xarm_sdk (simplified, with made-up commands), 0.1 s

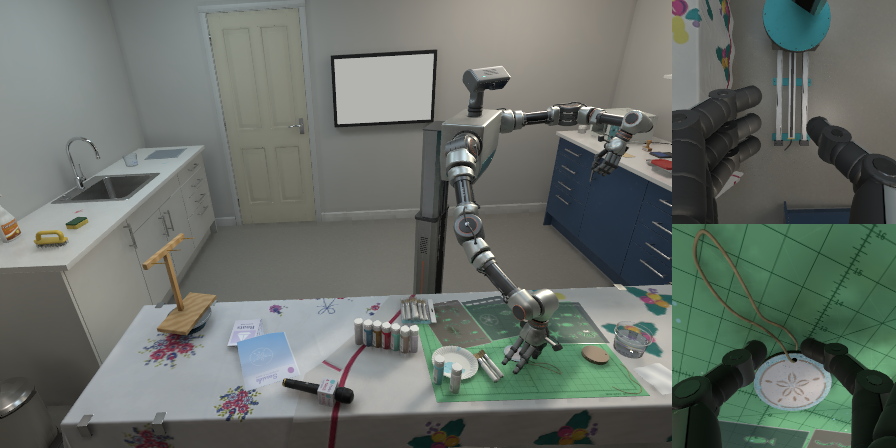R 475 -674 29, 0 0 -100, -51 -86 0, 26, tips 0 -23 145, 23 102 130, 0 21 147, -23 102 130. L 566 187 454, -40 -19 -90, -47 88 3, 36, tips 0 27 145, 23 -26 147, 0 -26 147, -23 -26 147. Base. Camera 494 -1879 1081, -49 75 -44, 85 52 -5
right.set_servo_cartesian([475.1, -673.8, 29.1, -179.8, 0.0, -30.8])
right.set_gripper_position(175)
right.move_thumb(0.0, -22.9, 145.3)
right.move_index(23.0, 101.8, 130.0)
right.move_middle(0.0, 20.8, 146.6)
right.move_ring(-23.0, 101.8, 130.0)
left.set_servo_cartesian([566.4, 186.9, 454.2, 178.3, -26.4, -151.2])
left.set_gripper_position(239)
left.move_thumb(0.0, 27.4, 145.3)
left.move_index(23.0, -25.8, 147.2)
left.move_middle(0.0, -25.8, 146.8)
left.move_ring(-23.0, -26.1, 147.3)
base.move(0.0, 0.0, 0.0)

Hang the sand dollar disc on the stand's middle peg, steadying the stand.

right.set_servo_cartesian([475.1, -673.8, 19.1, -179.8, 0.0, -31.3])
right.set_gripper_position(177)
right.move_thumb(0.0, -22.8, 145.4)
right.move_index(23.0, 102.5, 129.5)
right.move_middle(0.0, 21.1, 146.7)
right.move_ring(-23.0, 102.5, 129.5)
left.set_servo_cartesian([566.1, 187.0, 454.3, 178.3, -26.4, -151.2])
left.set_gripper_position(242)
left.move_thumb(0.0, 28.4, 145.2)
left.move_index(23.0, -25.9, 147.1)
left.move_middle(0.0, -25.9, 146.7)
left.move_ring(-23.0, -26.2, 147.2)
base.move(-0.1, 0.0, 0.0)
